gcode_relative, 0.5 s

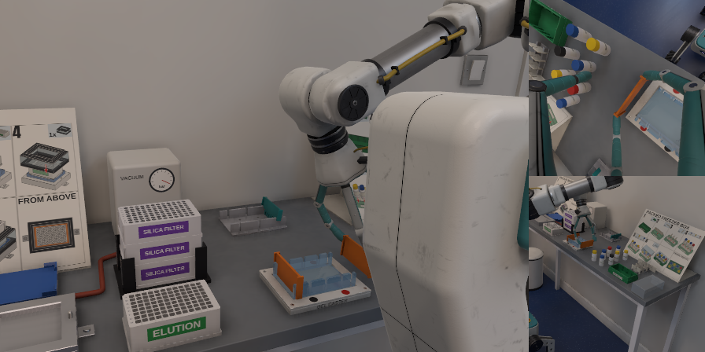R 430 -173 74, 1 -47 -88, -2 88 -47, 98, tips 0 -54 199, 48 28 200, -49 27 200. Camera -163 280 413, 88 -37 -30, -37 -93 4

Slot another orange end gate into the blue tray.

G91 G1 X-2.7 Y44.0 Z12.3 A-4.5 B-0.1 C0.0 S82.7
M100 (index) -1.1 -0.2 -1.0
M100 (middle) 1.0 0.2 0.0
